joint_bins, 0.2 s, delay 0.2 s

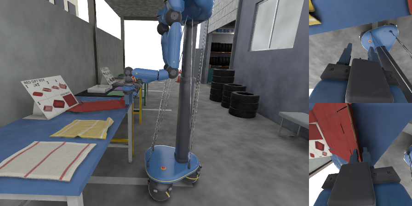R joints -6 -17 87 16 -30 67, 438 -150 840, 64 20 -74, -71 -23 -67, 17. L joints -3 -8 104 0 -96 -25, 384 199 912, 0 1 -100, -47 -88 0, 50. Torso joints 841. Base. Camera 332 1422 1232, -11 -96 -26, -99 11 3

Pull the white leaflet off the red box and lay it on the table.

128 129 126 128 129 128 46 128 128 128 128 128 128 137 128 128 128 128
